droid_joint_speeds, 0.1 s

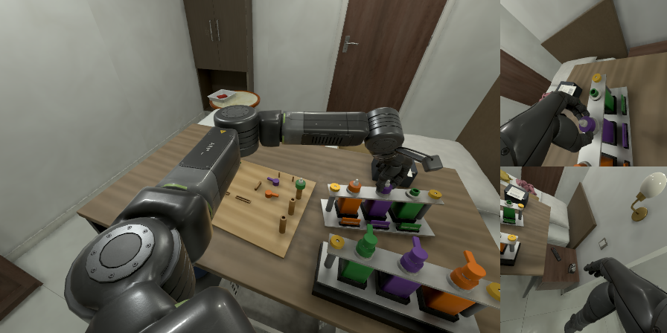R joints 15 119 15 121 108 -67 38, 365 -335 1190, 0 0 -100, 100 0 0, 96, tips 15 -12 123, 21 106 124, 4 106 125, -13 107 122, -28 104 102. L joints 91 42 -87 88 65 -64 42, 603 196 983, 0 1 -100, -99 16 0, 25, tips 14 -27 125, 24 -67 126, 6 -67 126, -10 -40 62, -21 -40 56. Torso joints 293. Base. Head 54 37. Camera 63 70 1396, 44 65 -62, 81 -59 -3

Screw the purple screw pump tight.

[0.00, 0.00, 0.00, 0.00, 0.00, 0.00, 0.00, 0.00, 0.000, 0.000, 0.000, 0.000, 0.000, 0.000, 0.000, 0.000, 0.000, 0.000, 0.000, 0.000, 0.000, 0.000, 0.000, -0.17, -0.02, 0.31, -0.55, 1.31, 0.16, -2.59, 0.89, 0.000, 0.000, 0.000, 0.000, 0.000, 0.000, -0.001, 0.019, -0.014, 0.000, 0.001, -0.018, 0.008, -0.011, -0.016, 0.001, 0.000, 0.000, 0.00, 0.00, 0.00]
